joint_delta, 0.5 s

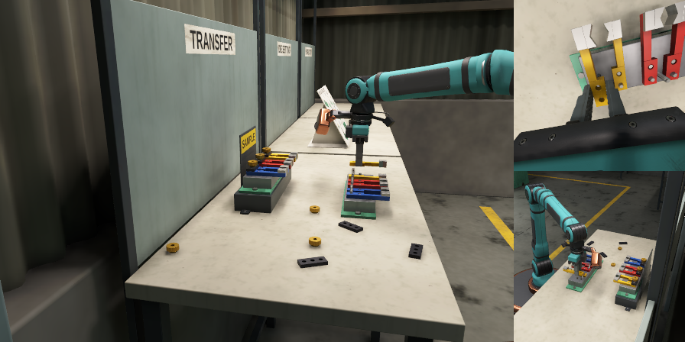R joints 57 2 97 0 81 -36, 399 -519 89, 0 0 -100, 36 93 0, 22. Base. Camera 869 699 406, -11 -96 -26, -99 12 -2

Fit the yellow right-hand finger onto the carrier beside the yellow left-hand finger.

R498504509496491497478 B500500500
